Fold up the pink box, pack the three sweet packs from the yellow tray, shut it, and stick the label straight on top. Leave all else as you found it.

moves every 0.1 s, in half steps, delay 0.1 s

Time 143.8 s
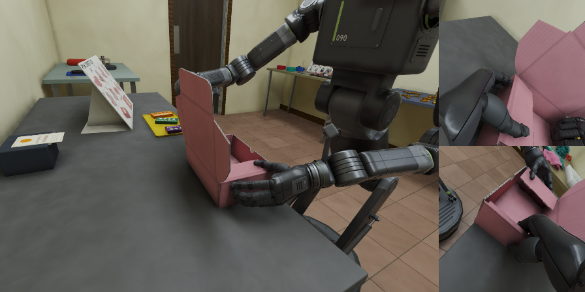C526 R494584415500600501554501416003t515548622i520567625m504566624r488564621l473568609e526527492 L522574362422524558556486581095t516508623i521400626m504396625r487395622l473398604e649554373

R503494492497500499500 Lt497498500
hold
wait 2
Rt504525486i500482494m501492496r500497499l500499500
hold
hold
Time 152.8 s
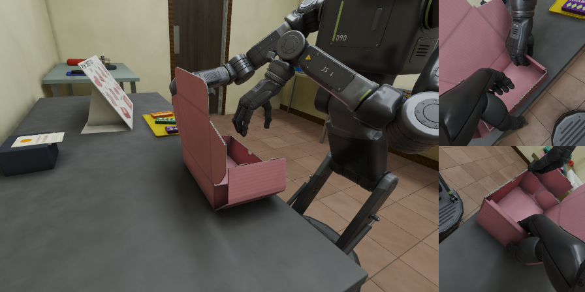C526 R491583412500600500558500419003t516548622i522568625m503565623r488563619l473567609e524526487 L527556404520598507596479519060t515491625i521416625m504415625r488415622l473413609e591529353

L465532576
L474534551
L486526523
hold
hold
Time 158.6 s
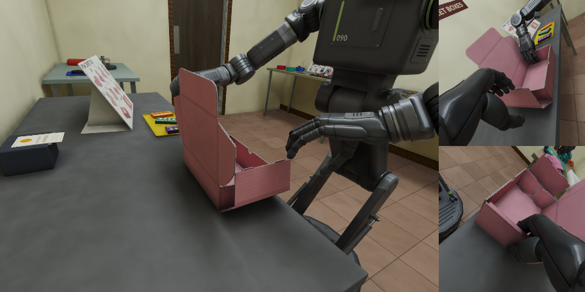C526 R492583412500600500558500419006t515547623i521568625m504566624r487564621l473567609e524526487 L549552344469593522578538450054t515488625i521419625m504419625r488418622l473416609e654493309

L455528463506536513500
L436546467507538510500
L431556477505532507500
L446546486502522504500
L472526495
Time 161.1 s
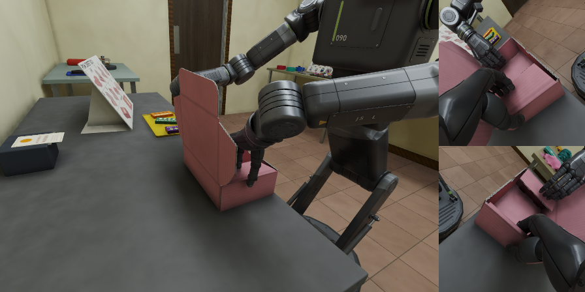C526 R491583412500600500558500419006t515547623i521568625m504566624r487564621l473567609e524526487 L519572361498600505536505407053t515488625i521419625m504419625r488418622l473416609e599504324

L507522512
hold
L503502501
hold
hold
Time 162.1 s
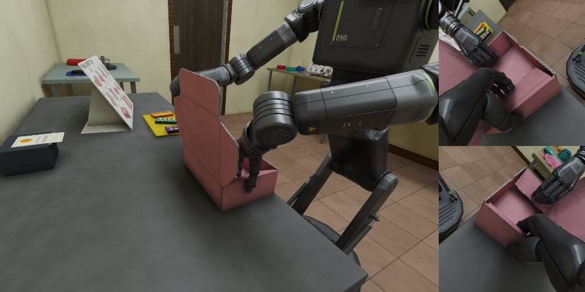C526 R491583412500600500558500419006t515546623i521568625m504566624r487564621l473566609e524526487 L520578362500600500536500407050t515485624i521419625m504419625r488423622l473421609e597506326

L506516493i500505500m500504500r500502500
L505516491t500496500i500506500m500504500r500503500l500503500
L505516491t500495500i500506500r500503500l500503500
L503514492t500495500m500503500r500503500l500503500
L504512494t500495500i500505500m500503500r500503500l500503500
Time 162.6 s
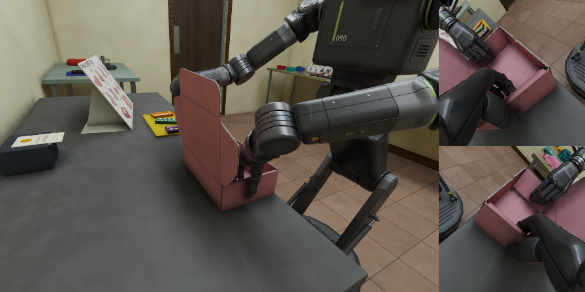C526 R492583412500600500558500419006t515547623i521568625m504566624r487564621l473566609e524526487 L521582360500600500536500407037t515478624i521426625m504425625r488428622l473426609e598507326

L506510493t500495499i500504499m500504499r500504500l500504500
L506506493t500495499i500504499r500504500l500504500
L503502492i500504500m500503500r500503500l500503500
L503500492
L505498491t500497499i500504499m500502500r500502500l500502500
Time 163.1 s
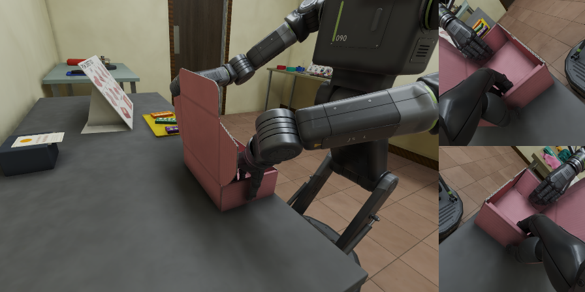C526 R492583412500600500558500419006t515547623i521568625m504566624r487564621l473566609e524526487 L521584359500600501536501407027t515472623i521430625m504429625r488433622l473431609e598508326

L506498493t500495499i500506499m500503500r500502500l500502500
Rt501507498m500497499 L506498493t500494499
Lt500495499i500507499l500501500
Lt501494499i500508499m500504499r500502500l500502500
Lt501493498i500510498r500503499
R503498501 L503498501t501492498m500505499r500503499
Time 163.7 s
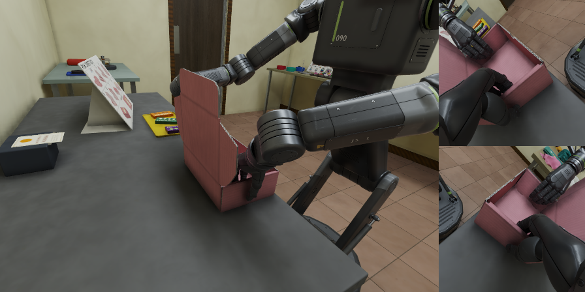C526 R492583411500600500558500419005t515547623i521569625m504567624r487565621l473566609e524526487 L522584358500600501536501407022t516468623i521430625m504432625r488435622l473433609e599508326

Lt501490498i499511498r500503499l500502500
Lt501488497
L502498499t501486496i499511498m500505499
Lt501484495i500513497m500506499l499502500
Lt501483494i500514496m500506498
Lt502482494i500514496m501507498r500503499
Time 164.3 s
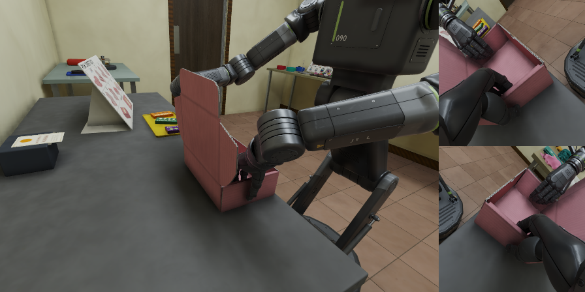C526 R492583411500600500558500419005t515547623i521568625m504567624r487565621l473566609e524526487 L522584358500600500536500407019t515467623i521433626m504434625r487436621l472437609e599508326

Lt502481493i499514496l500501500
R500496500t501514494i500489497m501495498r500497499
R497498503t503527485i499482494m501491496r501495498l500499500 L502498499500498500500t502481493i499513496m500505498r500501500l500502500
R496498506t504532481i499480493m500490496 Lt503481493i500512496r500501500
Rm500490496 Lt503481493i500513496m500505499r500501500l500502500
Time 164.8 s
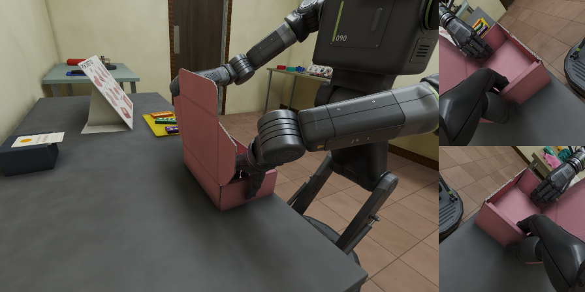C526 R491583412500600500558500419004t516548623i521567625m504566623r488564621l473565609e524526487 L522584357500600500537500407008t515462622i521438625m504439624r487439621l472439609e599508326

L502498499t504480491i499515495m500506498r500502500
Lt504480491i499516495m500507498l500502500
Rt504530482 Lt504480491i499517494m500507498r500502500l500502500
Lt504479491r500502499
Lt504477489i499518493m500508497r500503499l500502500
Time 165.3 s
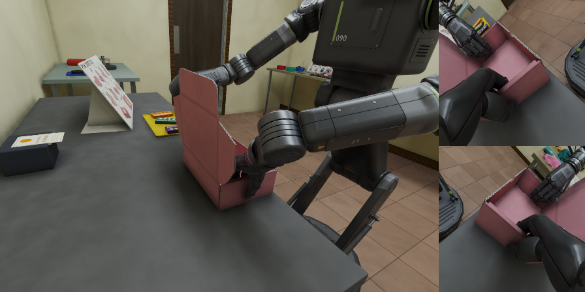C526 R491584412500600500558500419003t516548623i522567625m504565623r488564621l473565609e524526487 L522584357500600500537500407004t515459622i521439625m504441624r487441621l472441609e599508326

Lt504476488i499519493m500509497
Lt505475487i498520492m500509496
R501498502 Lt505473486i498521491m501510496l500501500
hold
Lt505471485i498522491m501510496l500501500
Rt503529483m500489495r500495498 Lt504470483i496523490
Lt505469483m500511495r501502499l500501500
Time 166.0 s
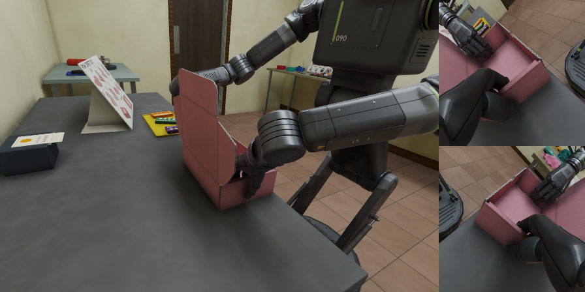C526 R491584412500600500558500419003t516548623i522567625m504565623r488564621l473565609e524526487 L522584357500600501537500407003t515459622i521440625m505441625r487442620l472444609e599508326

Lt507468482i501524490m500512495r501503499
Rt503525486i499483494m501491496r500496498
Rt501511495i499493498m501496498r500498499
Rt500499500i500501500m500501500r500501500 Ll501502499
Rt500499500r500501500l500501500 L502498499498498501500
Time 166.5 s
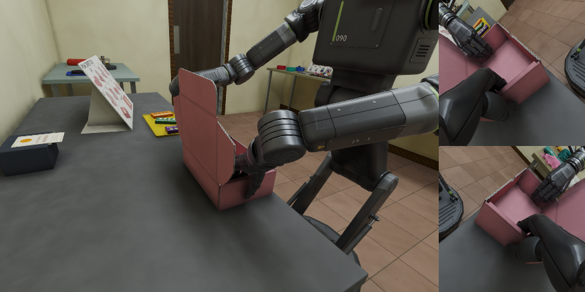C526 R491584412500600500558500419005t516547623i521568625m504566623r487564620l473565609e524526487 L522584357500600501537501407003t514459622i517440625m503441625r488442621l472444609e599508326

Rt500498500i500501500m499501500r500502500l500503500
Rt500498500i500501500m500502500r500502500l500504500
Rt500495500i500504500m500504500r500504500l500505500
R501498502t500482501i500510500m500512501r500510501l500509500
Rt500479501i500510500m500511501r500510501l499506500 Li503524489r500502500l500501500
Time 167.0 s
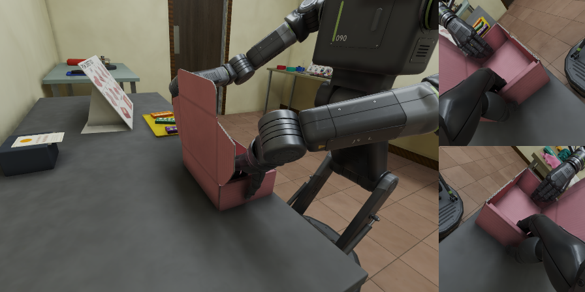C526 R491584413500600500558500419012t515544623i521572625m504570624r487568620l473569609e524526487 L522584357500600500537500407003t514459622i517441625m503442625r488443620l472445609e599508326

Rt500483501i500505500m500506501r500506501
Ri500499500m501500501r500501500 Lm501509495r500502500l501500500
Ri500496500m501497500r500498500
Rt500498500i500495500m500496500r500497500
Ri500495500m500496500r500497500
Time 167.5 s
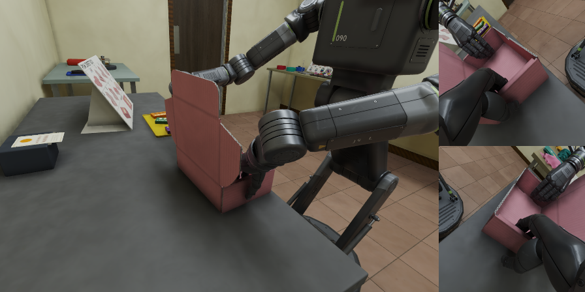C526 R491584413500600500558500419040t515522624i521577626m504578625r487575621l472575609e524526487 L522584357500600500537500407002t516459622i521440626m503443625r488445620l473446609e599508325

R503496501i500496500m500496500
R502488499m500497500
R504476498 Lt504468482r500502499
R507454495500506500500
R512432493500514500500
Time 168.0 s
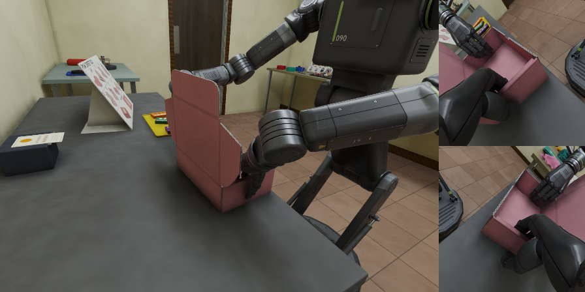C526 R491581412500600500558500419036t515521624i521573626m504573625r487573621l472575609e523525488 L522584357500600500537500407002t516459622i521440626m503443625r488445620l473446608e599508325

R522416486500528500500
R532414479502540499500
R541428478504548500500
R545448478507552501500
R550464479509554500500
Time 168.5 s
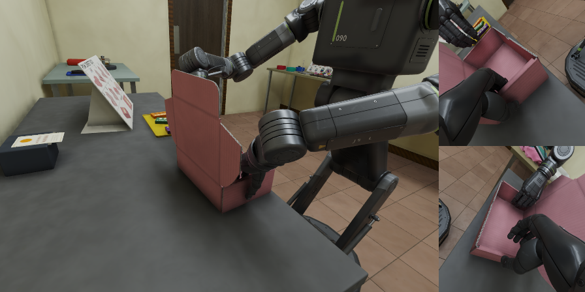C526 R497562408500600502532502405036t515521624i521573626m504573625r487573621l472575609e524525496 L522584357500600500537500407002t516459622i521440626m503443625r488445620l473446608e599508325

R552474480511556500500
R553480477512556502500
R557484475512556502500 Lt503468482
R559490470511554500500
R561494465510554498500
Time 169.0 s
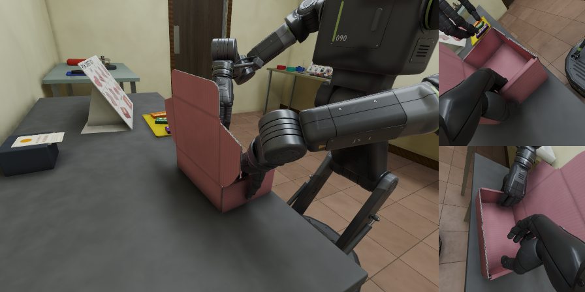C526 R510557403501599511485511402036t515521624i521573626m504573625r487573621l472575609e527529493 L522584357500600500537500407002t516459622i521440626m503443625r488445620l473446608e599508325

R564498457509554496500
R566498452509556496500
R568500446508556494500
R571502439508556494500e520506406
R573506427508548494500e504482403
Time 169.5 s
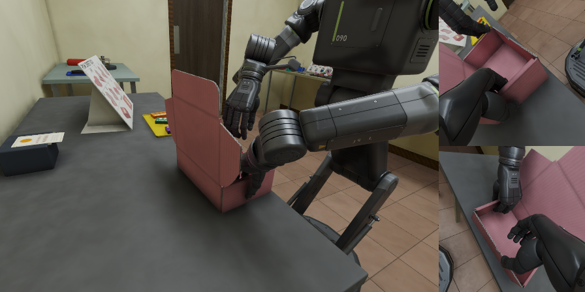C526 R527557391512598515443520420036t515521624i521573626m504573625r487573621l472575609e534535474 L522584357500600500537500407002t516459622i521440626m503443625r488445620l473446608e599508325

R573508416507540495500e494464400
R557522421503526497500e505472415
R536536437e516488441
R515530465 Lt502468482
hold
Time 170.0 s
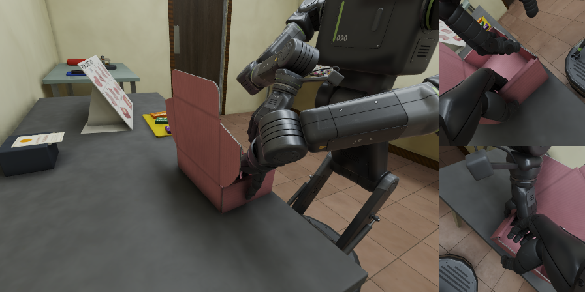C526 R540563373518597516426524437036t515521624i521573626m504573625r487573621l472575609e535530456 L522584357500600500537500407002t516459622i521440626m503443625r488445620l473446608e599508325

R501500502
R500500504500500500500
hold
hold
R496506506500492500500 Lt502471485i499523490r500501500
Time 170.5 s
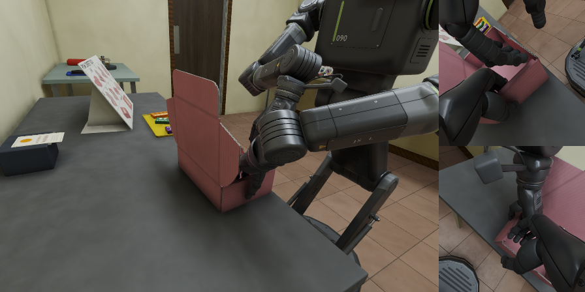C526 R540564372518597516426524437036t515521624i521573626m504573625r487573621l472575609e535530456 L522584357500600500537500407003t515459622i521440626m503443625r488445620l473446608e599508325

R493516509500484500500 Lt500477490i499520492m502507497
R492522512500486500500 Lt499482492i499517493m501506497r500500501l500499500
R495522509 Lt499484494i499514495m501505498r500501500
R498520505 Lt499486495i500513495m500504498
R500520504 Lt499487495i499512495l500499500
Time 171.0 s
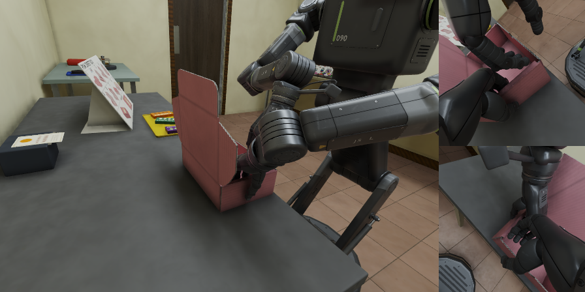C526 R539568374517597518431525432036t515521624i521573626m504573625r487573621l472575609e535531459 L522584357500600500537500407004t515461623i522441626m504442625r487444621l473445609e599508325

R500518504 Lt499488496i499510496m500503499
R498516505 Lt499489496
R498510505 Ll500499500
R501500502 Lt499490496
R503482501 Li499509497
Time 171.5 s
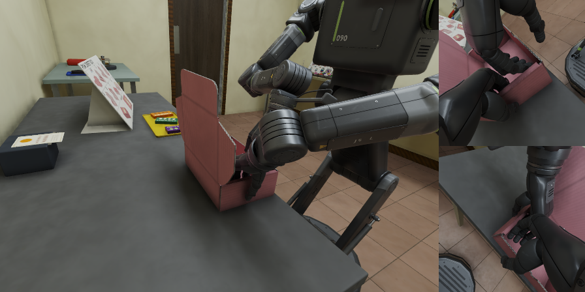C526 R539572374517597518431524432036t515521624i521572625m504573625r487573621l472575609e535532460 L522584357500600500537500407004t514462623i522442625m504442625r487444621l473444609e599508325

R504464498 Ll500499501
R504454498
R502456499500498500500 Lt500490497m500502499
R502470499 Ll500501500
hold
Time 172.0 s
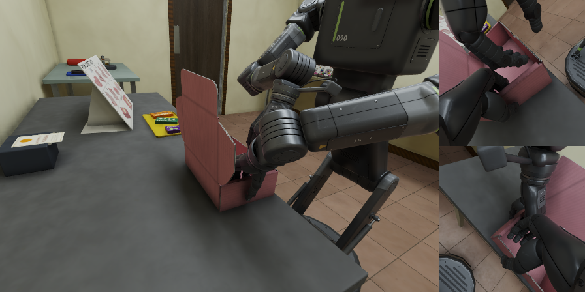C526 R539564373517597517432524431036t515521624i521572625m504573625r487573621l472575609e534530458 L522584357500600500537500407005t514462623i522442625m504442625r487444621l473443609e599508325

Li499508497
hold
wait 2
R501480528495506504500 Lt500492498i499506498l500501500
R499462557491508508500 Lt500497499i500502499m500501499r500501500l500501500
R486454584487508515500e472504582 Lt500501500i500499500m500499500r500499500l500499500
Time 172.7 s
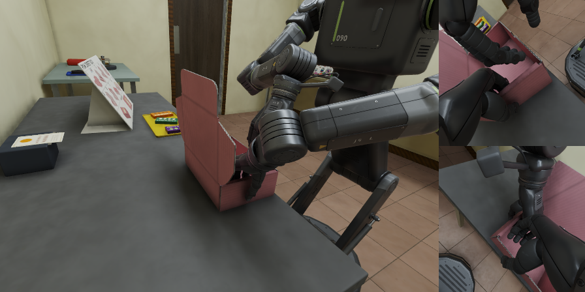C526 R539562376516598515430522432036t515521624i521572625m504573625r487573621l472575609e533531462 L522584357500600500537500407005t514462623i521441625m504442625r487444621l473444609e599508325

R469458599483502516500e467498604 L500498504t500501500i500499500m500499500r500498500l500498500
R451468602484494518500e466490624 L500494504t500502500i500498500m500498500r500498500l500497500
R439476601483488516500e472482636 L500488504t500502500i500498500m500497500r500497500l500496500
R435478596485482515500 L500474504t500506500i500495500m500494500r500493500l500493500
R435474596484480513500 L500460504t500512501i500490500m500489500r500487500l499487500
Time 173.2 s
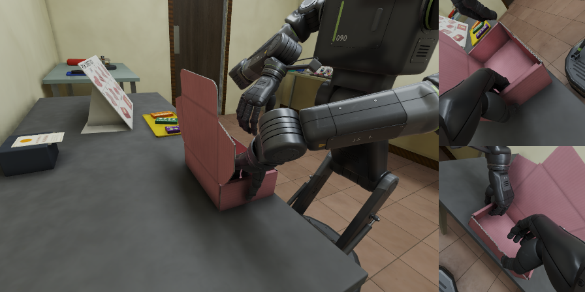C526 R528553399502600501430502428036t515521624i521572625m504573625r487573621l472575609e526528493 L522583357500600500537500407011t514465624i521438626m504439625r487440621l473440609e599507325

R437466595486480513500 L499434503t501514501i500489500m500488500r500487500l499485500
R437460595486480513500 L503416501i500492500r500491500l501489500
R432458595485482511500 L512408493503494501500l501494500e525454467
R431460591485484511500 L527418482506486504500t500502500e550460459
R440464583484486509500 L552432460512472508500e589470448
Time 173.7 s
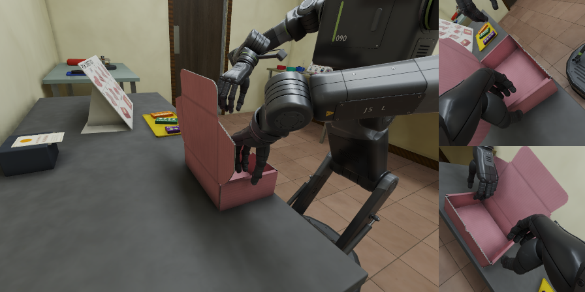C526 R511545422492599488444485419036t515521624i521572625m504573625r487573621l472575609e528510529 L523565357499600501540501408038t515480625i521426626m504426625r487426622l473423610e605498318

R452468571486488508500 L573444442517462510500e625478446
R464472557490492507500 L582456434520456511500e637480454
R474476542492496506500 L575466441517460510500
R486486523 L546480465511476506500
R493494509
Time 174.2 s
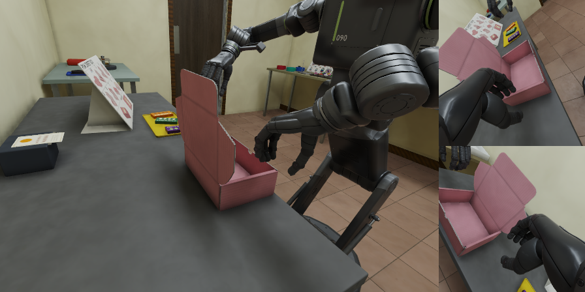C526 R501538436487597478452474416036t515521624i521572625m504573625r487573621l472575609e534494545 L539553344489599512565516426039t515480625i521426626m504426625r487426622l473423610e633493308

L500500500
hold
L500500500500500500500
hold
hold
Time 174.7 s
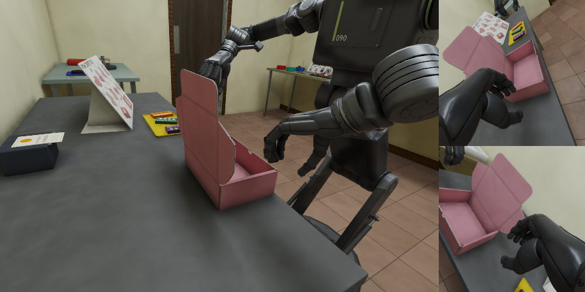C526 R500538437487597477452474417036t515521624i521572625m504573625r487573621l472575609e534494545 L539553344488598513566517427039t515480625i521426626m504426625r487426622l473423610e634493308

hold
hold
R502500499 L498500501
hold
R502500499
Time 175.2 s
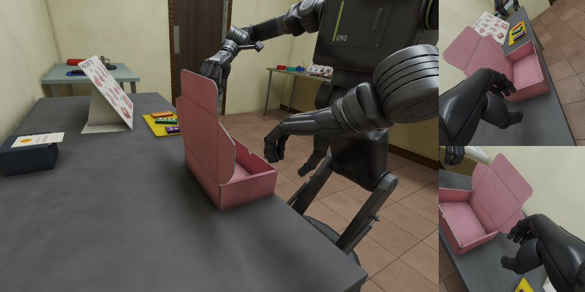C526 R500538436487597478452474417036t515521624i521572625m504573625r487573621l472575609e534495545 L539553344488598513566518427039t515480625i521426626m504426625r487426622l473423610e633493308

hold
hold
R498518512506484499500t500494500i500506500m500506500r500506500l500506500 L520492472500498500500
R495536524512468497500t500488500i500511500m500511500r500511500l501508500 L540486441500496500500
R491548534514458498500t500487500i500512500m500512500r500512500l500512500 L557482414500494500500
R490548533514458498500 L559480409500494500500
